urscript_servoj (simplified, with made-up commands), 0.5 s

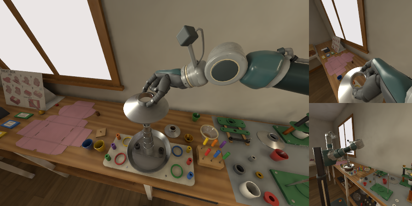R joints 118 43 -93 120 112 -38 63, 391 105 397, -37 59 -72, 85 53 0, 33, tips 14 14 124, 15 79 125, 6 45 63, -10 42 56, -22 42 51. Torso joints 677. Base. Camera 135 17 607, 73 18 -66, 23 -97 0
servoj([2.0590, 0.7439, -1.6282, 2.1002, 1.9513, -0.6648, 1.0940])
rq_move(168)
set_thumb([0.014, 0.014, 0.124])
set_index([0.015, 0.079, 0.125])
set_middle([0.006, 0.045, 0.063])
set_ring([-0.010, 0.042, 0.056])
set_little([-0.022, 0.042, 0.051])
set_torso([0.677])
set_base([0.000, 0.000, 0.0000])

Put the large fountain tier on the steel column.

servoj([2.0691, 0.7954, -1.6385, 2.2080, 1.8968, -0.6420, 1.1695])
rq_move(208)
set_thumb([0.016, 0.037, 0.120])
set_index([0.017, 0.058, 0.121])
set_ring([-0.011, 0.042, 0.056])
set_little([-0.021, 0.041, 0.051])
set_base([0.000, 0.000, 0.0001])
